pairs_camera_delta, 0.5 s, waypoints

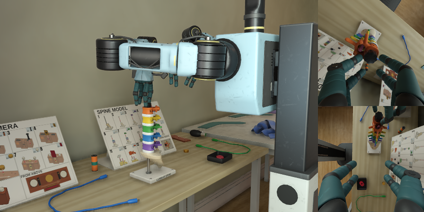R 95 -98 1312, -21 97 -12, -76 -9 65, 61, tips 19 -39 131, 19 38 131, -19 38 131, -19 -39 131. L -64 -15 1207, -7 99 16, -20 14 -97, 35, tips 19 25 131, 19 -26 131, -19 -20 130, -19 20 130. Base. Camera 466, -1 -99 -15

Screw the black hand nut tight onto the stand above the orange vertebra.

R: position x=+0 y=+0 z=+0 rotation rx=+0.1 ry=+0.0 rz=-0.1 grip=+1 thumb thumb_x=+0 thumb_y=+0 thumb_z=+0 index index_x=+0 index_y=+0 index_z=+0 middle middle_x=+0 middle_y=+0 middle_z=+0 ring ring_x=+0 ring_y=+0 ring_z=+0 | L: position x=+3 y=+3 z=-12 rotation rx=-0.1 ry=-37.7 rz=-5.4 grip=-1 thumb thumb_x=+0 thumb_y=+0 thumb_z=+0 index index_x=+0 index_y=+0 index_z=+0 middle middle_x=+0 middle_y=-5 middle_z=+1 ring ring_x=+0 ring_y=+5 ring_z=+1 | base forward=+0 left=+0 turn_left=+0.0
